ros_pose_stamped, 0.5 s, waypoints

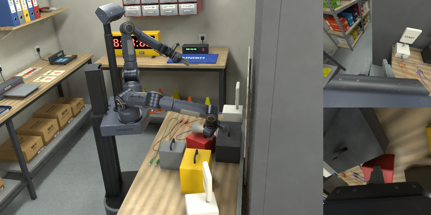R 557 -419 947, 3 37 -93, -64 -71 -31, 0. L 485 341 1149, 82 -7 -57, -9 -100 0, 32. Base. Camera 344 -2006 1957, -3 89 -45, 100 0 -8
right_pose: {position: {x: 0.5572, y: -0.4193, z: 0.9468}, orientation: {x: -0.922, y: 0.335, z: 0.049, w: 0.185}}
right_gripper: {position: 0.0000}
left_pose: {position: {x: 0.4845, y: 0.3406, z: 1.1489}, orientation: {x: 0.885, y: -0.040, z: 0.463, w: 0.019}}
left_gripper: {position: 0.0320}
base: {forward: 0.0000, left: 0.0000, turn_left: 0.000}

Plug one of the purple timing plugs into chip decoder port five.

right_pose: {position: {x: 0.5578, y: -0.4183, z: 0.8927}, orientation: {x: -0.924, y: 0.332, z: 0.049, w: 0.185}}
right_gripper: {position: 0.0003}
left_pose: {position: {x: 0.4847, y: 0.3407, z: 1.1488}, orientation: {x: 0.885, y: -0.040, z: 0.463, w: 0.020}}
